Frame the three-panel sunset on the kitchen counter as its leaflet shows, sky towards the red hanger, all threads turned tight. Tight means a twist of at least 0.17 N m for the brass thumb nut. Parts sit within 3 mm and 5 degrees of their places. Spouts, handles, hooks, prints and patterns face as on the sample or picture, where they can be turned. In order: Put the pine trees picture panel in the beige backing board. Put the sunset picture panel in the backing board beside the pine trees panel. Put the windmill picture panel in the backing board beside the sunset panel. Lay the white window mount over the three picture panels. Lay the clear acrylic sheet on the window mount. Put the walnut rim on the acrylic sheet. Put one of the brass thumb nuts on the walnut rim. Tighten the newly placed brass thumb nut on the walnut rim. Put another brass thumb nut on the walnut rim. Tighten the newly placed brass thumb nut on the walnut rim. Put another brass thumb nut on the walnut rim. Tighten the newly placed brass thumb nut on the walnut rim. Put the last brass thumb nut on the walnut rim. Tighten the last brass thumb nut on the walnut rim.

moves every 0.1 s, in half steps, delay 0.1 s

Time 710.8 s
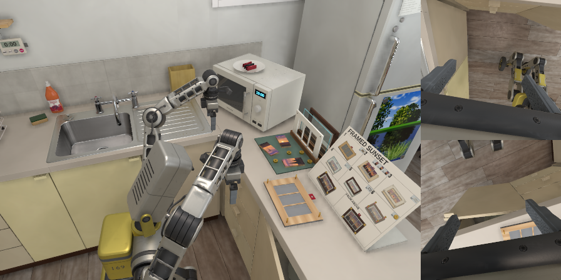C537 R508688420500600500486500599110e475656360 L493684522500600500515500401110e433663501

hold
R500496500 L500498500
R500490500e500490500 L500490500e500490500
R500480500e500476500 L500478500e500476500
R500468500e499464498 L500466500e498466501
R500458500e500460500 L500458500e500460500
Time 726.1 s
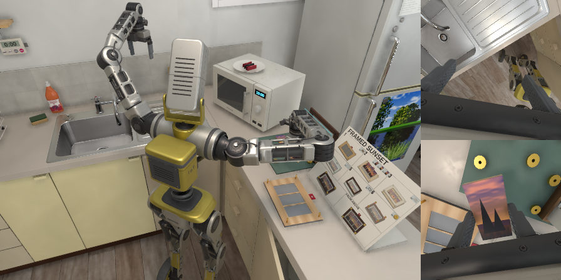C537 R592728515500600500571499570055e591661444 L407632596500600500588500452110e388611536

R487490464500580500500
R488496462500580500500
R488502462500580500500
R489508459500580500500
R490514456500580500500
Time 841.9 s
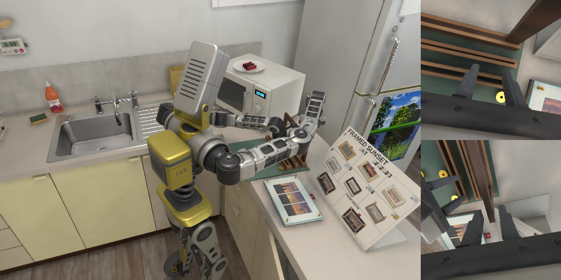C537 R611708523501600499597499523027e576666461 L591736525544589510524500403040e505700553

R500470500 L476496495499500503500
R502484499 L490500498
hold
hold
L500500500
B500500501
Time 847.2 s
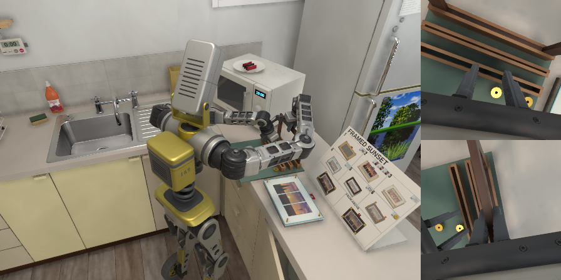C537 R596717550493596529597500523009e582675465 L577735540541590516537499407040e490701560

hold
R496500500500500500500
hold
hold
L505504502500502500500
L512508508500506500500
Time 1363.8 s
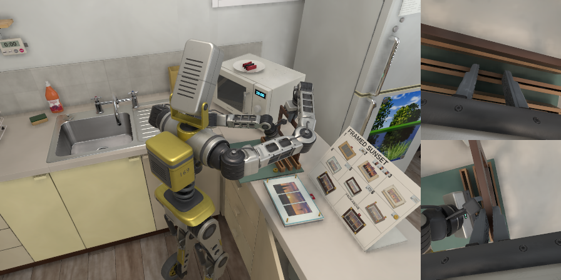C537 R595700548494595529598499522009e582668465 L588744546548587511522500402040e492703556

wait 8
R508506503
R509506505
hold
R506504504
hold
hold
L491552504
L493546503498498510500
L494536502499500507500
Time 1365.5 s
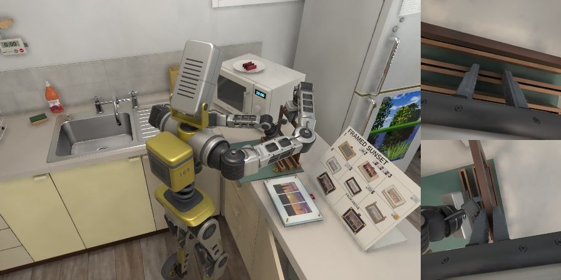C537 R595700549494595529598499522009e582668466 L588744546548587511522500402040e492703556

L496524502500500504500
L496512500499500503500
L493498499e497494508
L486480497500500500500e494490516
L478462494
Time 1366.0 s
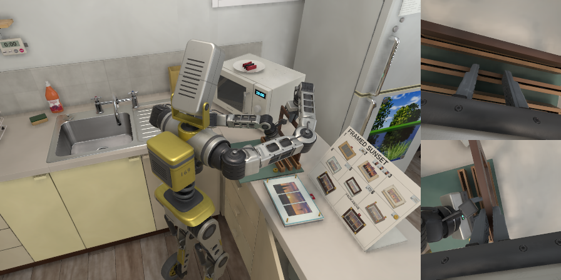C537 R596701549494596529598500522009e582668466 L588744545548587511522500402040e491703557

L465454495
L453458496
L436464499
L424470500
L416472501
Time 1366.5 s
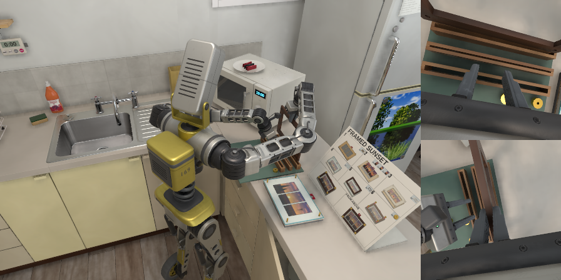C537 R596701549494596529598500522009e582668466 L576733545549587511522500402040e485702565

L412472503
L408470514499494503500
L404468526499488503500
L403466537500484500500e430490541
L402464546500480500500
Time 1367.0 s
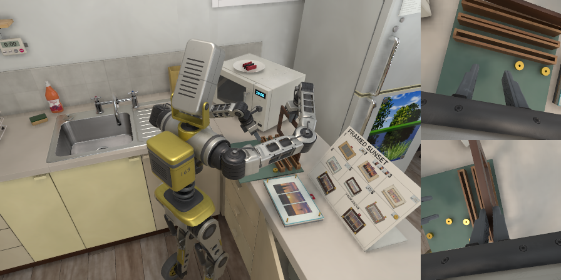C537 R596701549494596529598500522009e582668466 L552724548548587513526500404040e469703576

L400462550499478503500
L400464550499478503500
L400464550500478500500e412472529
L400464550500478500500e403454529
L400462550501478502500e400454521
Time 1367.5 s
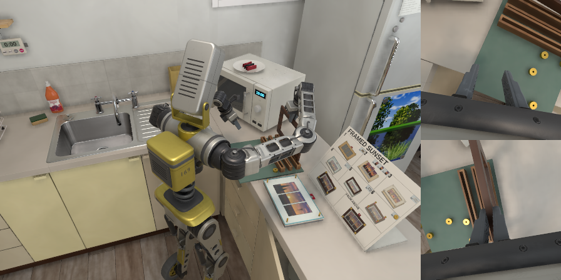C537 R596701549494596529598500522009e582668466 L526714561545587522544500410040e447698585

L400462550499478503500e397458509
L400462550498478501500
L400462550500478500500
L400462550500478500500
L400462550500478500500
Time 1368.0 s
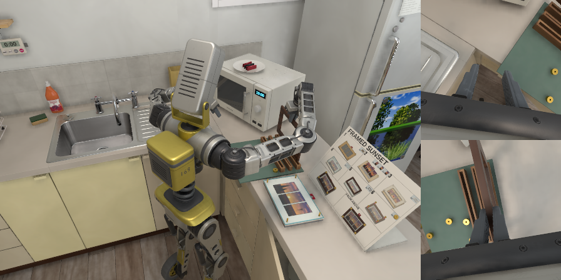C537 R596701549494596529598500522009e582668466 L498703575539587530561500421040e418686587

L399464548501478502500
L399462548501478502500
L400462550498478501500e386402397
L400462550500478500500e408416387
L401462547500478500500e430440393
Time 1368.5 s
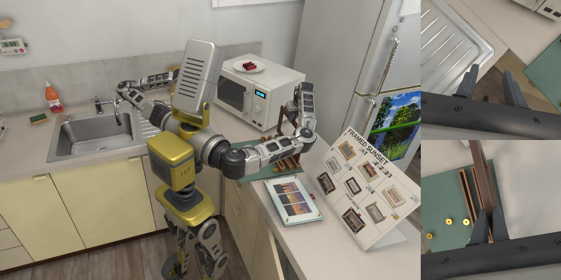C537 R596701549494596529598500522009e582668466 L471693588532587537576500435040e384664569

L408464544500480500500e453462411
L432474534500486500500
L457486521501490502500
L480494509
L493498503
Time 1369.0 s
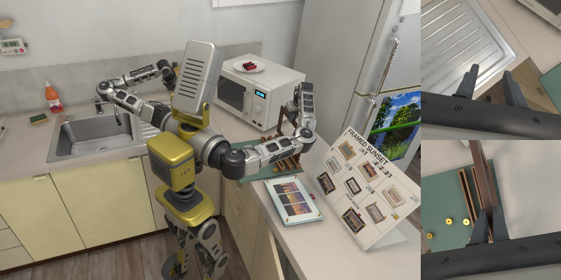C537 R596701549494596529598500522009e582668466 L451685598526587542585500447040e372654548

hold
hold
R500492500
R500484500
R500472500
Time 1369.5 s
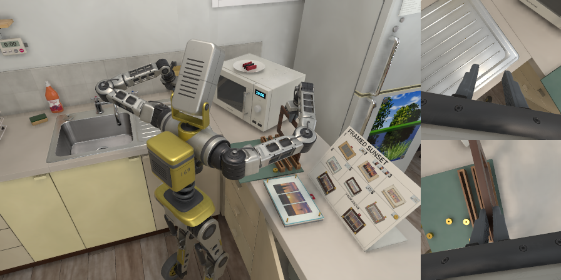C537 R596700549494596529598500522009e582667466 L450685599525587542585500448040e371654548

R500464500
R500460500
R500462500
R500468500
R500478500
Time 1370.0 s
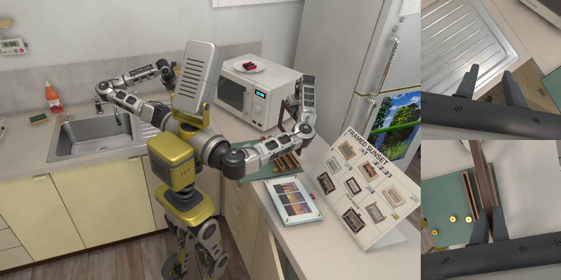C537 R596691549494596529598500522009e580663468 L450685599525587542585500448040e371654548

hold
R500496500
hold
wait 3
R497500499
R497498497
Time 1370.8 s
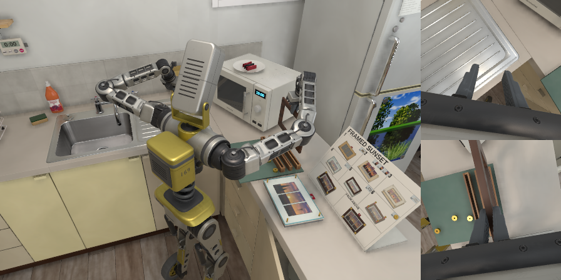C537 R596688549494596529598500522009e580661468 L450685599525587542585500448040e371654548

R497496497
hold
hold
hold
B499500501
B494500504
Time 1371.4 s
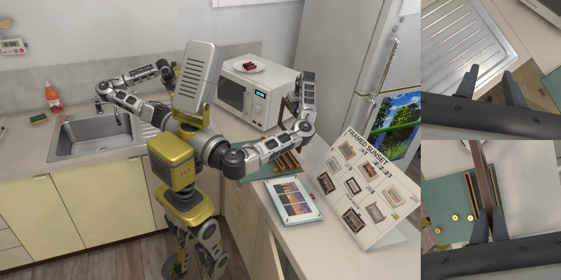C537 R595688549494596529598500522009e580661468 L450685599525587542585500448040e371654548

B485500509
R497498497 B475500515
B466499520
B458499525
R498498501 B451499530
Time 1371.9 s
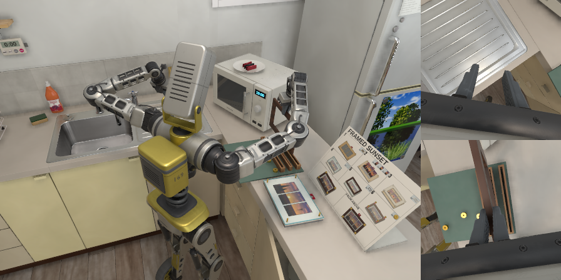C537 R582688547492596528596500527009e573661466 L435685589523587543588500452040e361654537

B444498534
B439498538
L498498496 B436498540
B433497541
B431497542
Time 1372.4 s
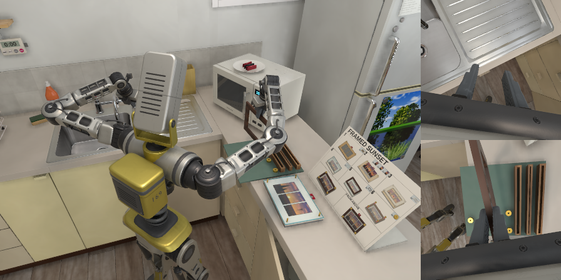C537 R548688539488596527592500540009e551661458 L396685560517587546594500465040e332654500

B431497542
B433498542
B436498540
B440498537
B445498534
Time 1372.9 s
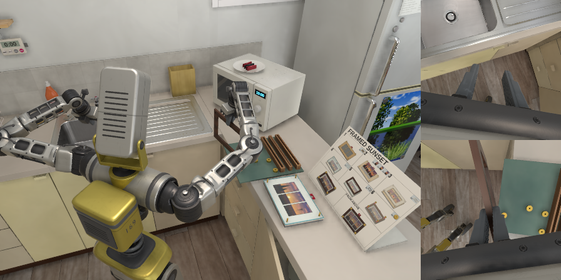C537 R511688523484596525584500554009e527661444 L358685521510587548598500480040e304654451

B451498530
B458499526
B466499521
R503502501 B474500516
R504502500 B484500510
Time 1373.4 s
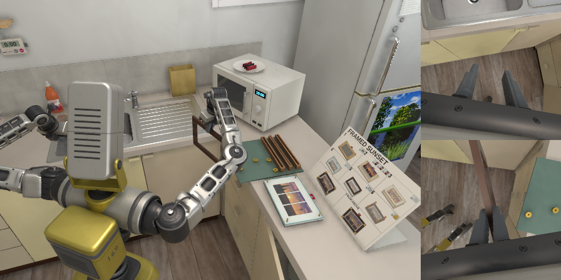C537 R489688510482596523579500562009e512661432 L337685492505587549599500490040e289654415

B494500505
B506500509
B519500522
R498500505 B533501539
R496502506 B545502553
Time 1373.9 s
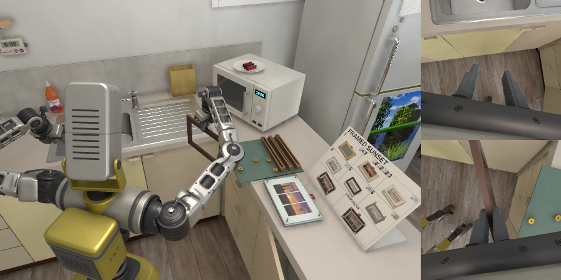C537 R483688517480595523575500566009e509661436 L332685490502587549600500496040e287654408

B553503563
R497502503 L498502501 B557504567
B555504566
R497498499500498500500 B549503559
B540502548
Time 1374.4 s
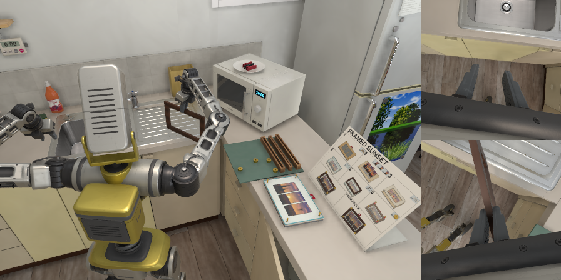C537 R454688560476596517557500582009e499661485 L314685498490587548598500519040e291654407

R503496497 L501498497 B528501534
B513500517
R505496496 L501498497
L503498497
R503498497500502500500
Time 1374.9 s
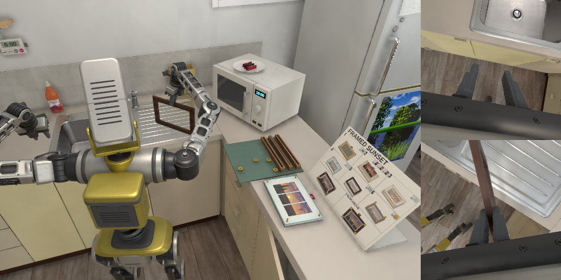C537 R443688572474596515549500587009e491661507 L308685499486587547596500528040e292654407

hold
hold
hold
R496508500499498507500
R488520498497496514500
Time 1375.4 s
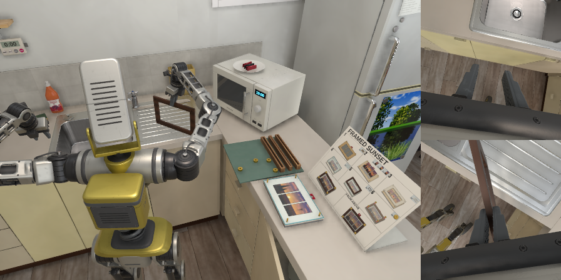C537 R443688572474595514550500587009e492661506 L308685499486587547596500527040e292654407

R481536495496494526500
R470548491492492538500
R459556485489490555500
R449554478487490566500
R451540471484496570500
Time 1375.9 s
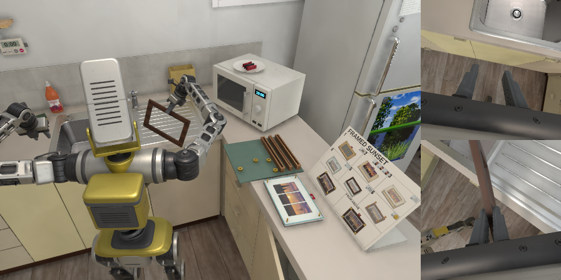C537 R435700569441580506539523589009e497674505 L308685499486587547596500527040e292654407

R454522465481504571500
R464500463479510572500
R476482465476516571500
R494466470472524566500
R509456475469530564500
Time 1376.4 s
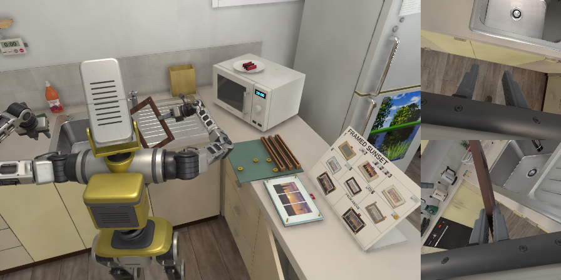C537 R425702560404526504519558579009e505699495 L308685499486587547596500527040e292654407

R528450484469536559500
R547450493468542553500
R570452500468550547500
R587458506465554541500
R604470510468556536500
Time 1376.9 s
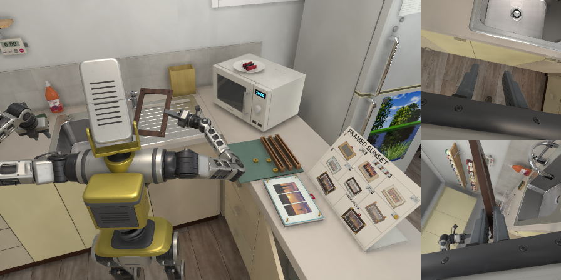C537 R438689558411484543509585552009e517715474 L308685499486587547596500527040e292654407

R618482510471560530500
R626496509475560524500
R629506506478560520500
R632518502478560516500
R633526495481558512500
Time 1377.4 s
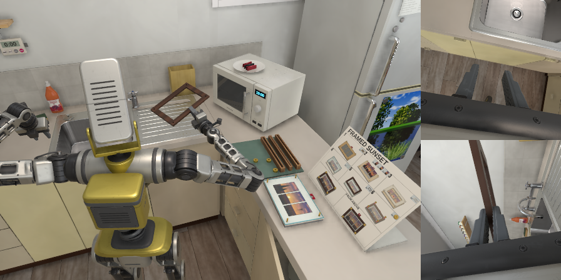C537 R470687559453482586507597524009e533707453 L308685499486587547596500527040e292654407

R632532487484558509500
R628538480488558507500
R625544472489556505500e514472457
R625548466491556504500e510478463
R621548457493556503500e504492463
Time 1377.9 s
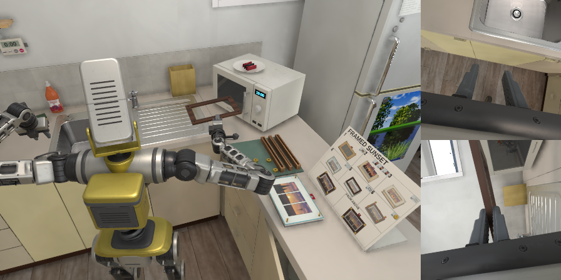C537 R505697553504494600507600506009e540696438 L308685499486587547596500527040e292654407

R617550448494554502500
R613550438494554502500
R610552431496554502500
R602552423497554499500e482538458
R597550417497554499500e478538459
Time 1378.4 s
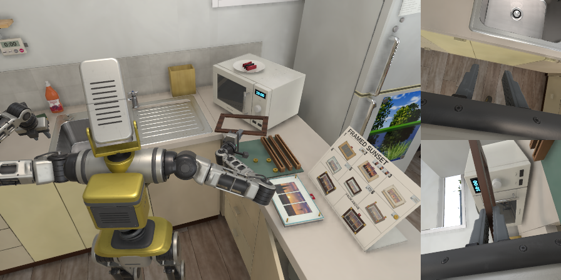C537 R534710537552500586504600498009e539698427 L308685499486587547596500527040e292654407

R591548408498554501500e475536458
R584546401500552500500e472536455
R574544394500552500500e469536454
R567542388500552500500e468532457
R559538383501550502500e467526453
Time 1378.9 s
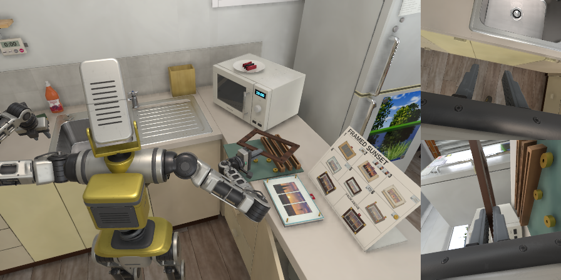C537 R556722510586501552502600495009e533707416 L308685499486587547596500527040e292654407

R550534378501548502500e465522450
R539528374501546502500e464518448
R530526372501544502500e463512449
R519522378501540502500e458512448
R512522390502536504500e443524448
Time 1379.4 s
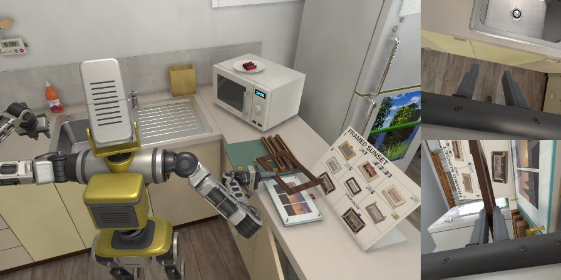C537 R566730477599503512497600497009e524712403 L308685499486587547596500527040e292654407

R505524411502528504500e445526458
R500524435501520502500e452522469
R501522462500512500500e460522482
R499520483e471520493
R499514494e486510497
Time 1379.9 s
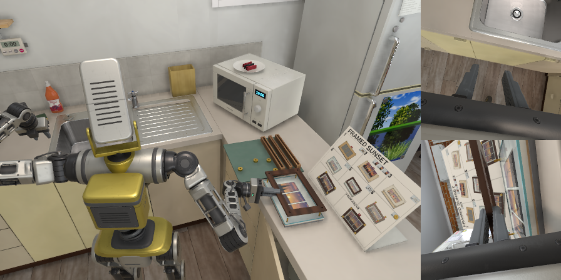C537 R567736459600505492495600499009e511717393 L308685499486587547596500527040e292654407

R500508500
R501504502
hold
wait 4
R499498498
hold
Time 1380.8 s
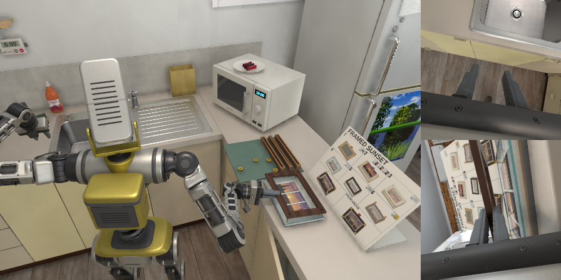C537 R567738458600505492495600499009e509718392 L308685499486587547596500527040e292654407

hold
hold
R498502501
R498506501
R501508502
R501510502
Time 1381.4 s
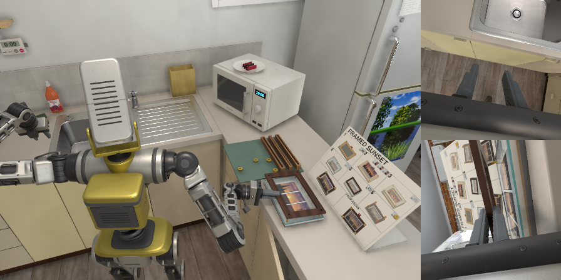C537 R567738458600505492495600499009e509719392 L308685499486587547596500527040e292654407

R501508502501500502500
R500504500500500504500
R500502500500500504500
R502504499500500504500
R500502500499500503500
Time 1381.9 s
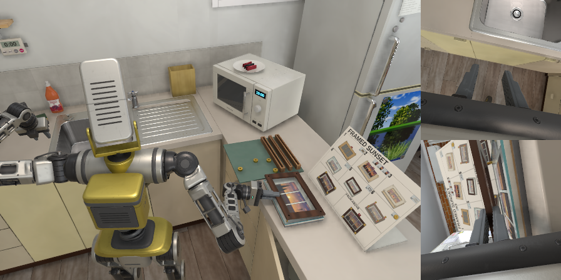C537 R567740459599508492491600499009e508719393 L308685499486587547596500527040e292654407

R500502500497500503500
R500502500499500503500
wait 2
R500500500500500500500
R501500502499500503500
R503502501
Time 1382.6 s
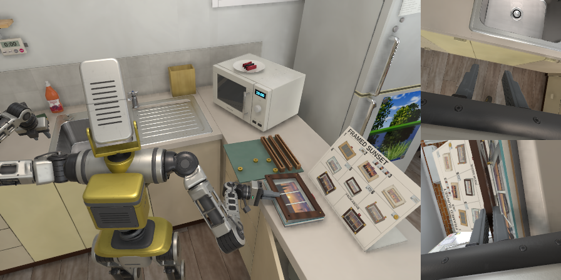C537 R567741459599511492489599498009e508719393 L308685499486587547596500527040e292654407

R502502499499500503500
R502502499
R500500500501500502524
hold
hold
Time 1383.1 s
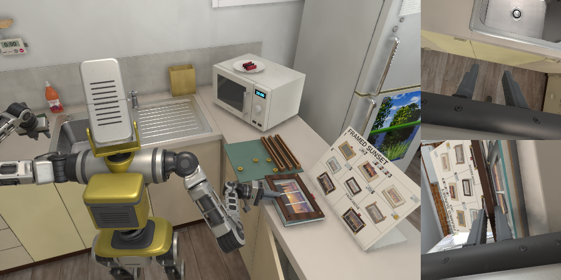C537 R567741459599513492486599497030e508719393 L308685499486587547596500527040e292654407

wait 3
R497500499
R493500499
R486500497
R478500494
R473500494
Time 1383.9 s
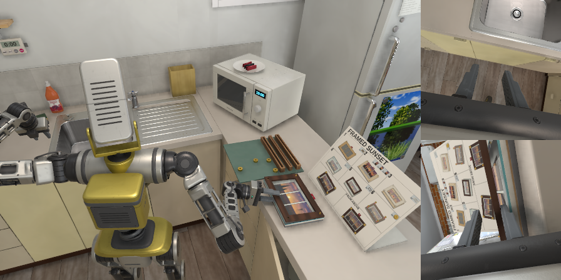C537 R566741458599513492486599497033e508719392 L308685499486587547596500527040e292654407

R473500494
R479500496
R488500498
hold
R500500500
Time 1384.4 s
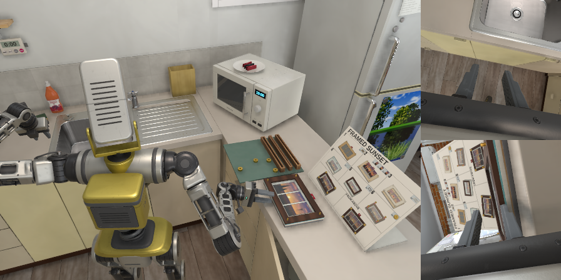C537 R560741457599513492486599497033e505720391 L308685499486587547596500527040e292654407

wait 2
R497496499
R496490500
R493480499e490504498
R488472503503502501507e480512498
R480462513506504504500e482520510
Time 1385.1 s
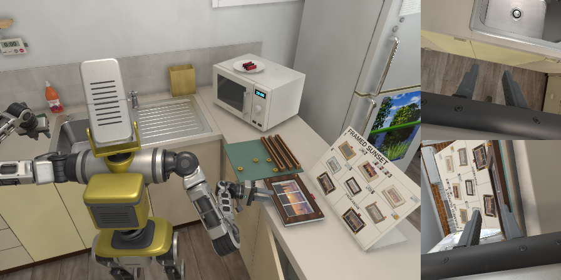C537 R559738457599514492486599498033e504720390 L308685499486587547596500528040e292654407

R474454524509506507500e479536527
R471454539514508513500e465562554
R468458553521512517500e452580590
R467466564522514521500e442586629
R467474575521514524500e434576659
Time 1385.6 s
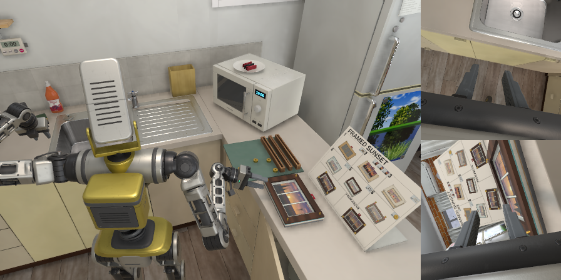C537 R551727467596526487475596513040e496733403 L308685499486587547596500528040e292654407

R470484583519514529500e427554675
R474494585518514531500e425526680
R480504589515516535500e425498680
R486510593512518538500e428470677
R491516595514518542500e438442668
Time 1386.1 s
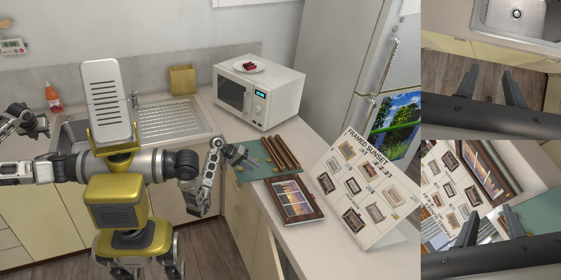C537 R545725490581556480452581533040e477744449 L308685499486587547596500528040e292654407

R495522594513518546500e451422654
R494526581515518550500e463408636
R487528566519516555500e474400616
R472532547526512561500e477402593
R457534527529510562500e479408572
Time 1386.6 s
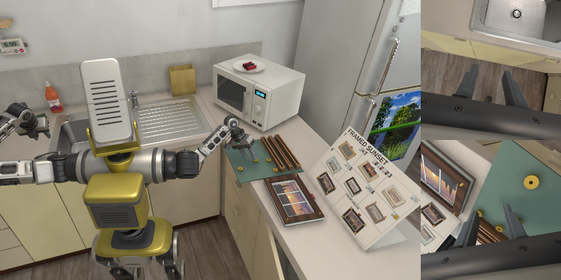C537 R542732511542589480428545552040e465723489 L308685499486587547596500527040e292654407

R450530511526506554500e480424550
R450526500521502543500e481440532
R461518495515500530500e486460519
R476512495510500518500e491476510
R490506498503500507500e496488506
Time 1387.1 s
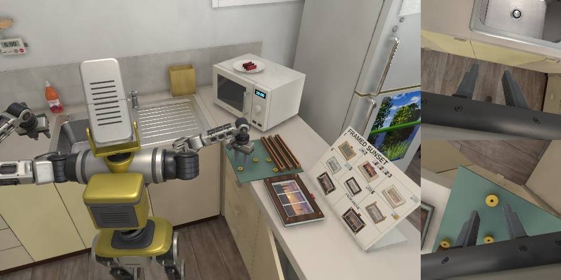C537 R530739513502600499420502560040e461704502 L308685499486587547596500527040e292654407

hold
hold
R500498500
R499500498
R499508498
R502518499e498496501
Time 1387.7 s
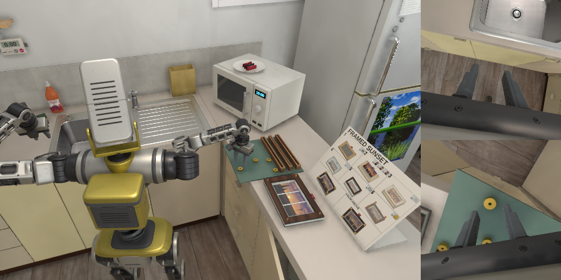C537 R529740513500600500420500560040e460703502 L308685499486587547596500528040e292654407

R502530499e494492502
R502538499e493500499
R502538499
R502532499
R500522500
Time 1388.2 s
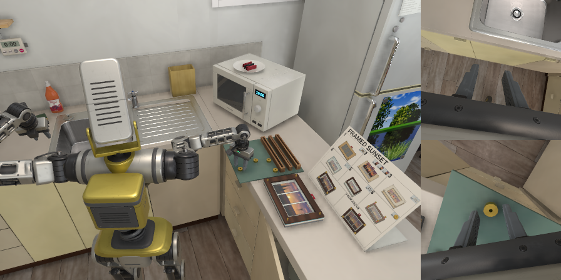C537 R530748513500600500420500560040e459703502 L308685499486587547596500527040e292654407

R500512500
hold
hold
R500500500500500500460
hold
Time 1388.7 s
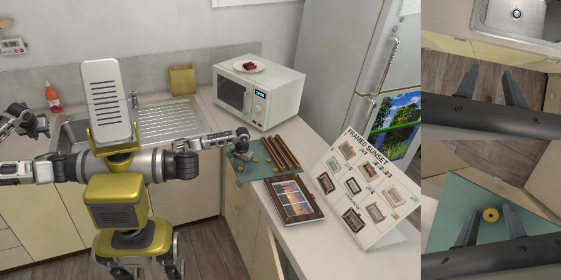C537 R530751512500600500420500560040e459705501 L308685499486587547596500527040e292654407

hold
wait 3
R500496500
R500490500
R501478497502494499500
R506470493500486500500
